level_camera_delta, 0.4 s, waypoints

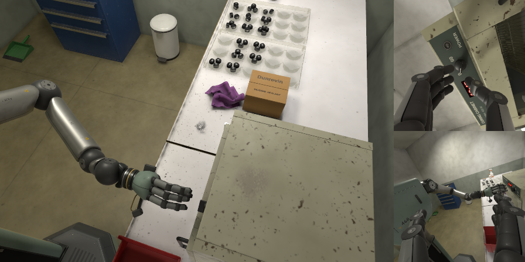R -368 481 -177, 2 7 100, 96 27 -4, 126, tips 0 -75 145, 23 74 147, 0 74 147, -23 74 147. L -46 693 210, 95 1 -31, 15 86 49, 20, tips 0 20 145, 23 -19 147, 0 -18 146, -23 -18 147. Camera 1084, -2 86 52, 100 2 0

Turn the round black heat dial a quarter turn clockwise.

R500500500 L536498489501500499501t500501500i500500500m500500500r500500500
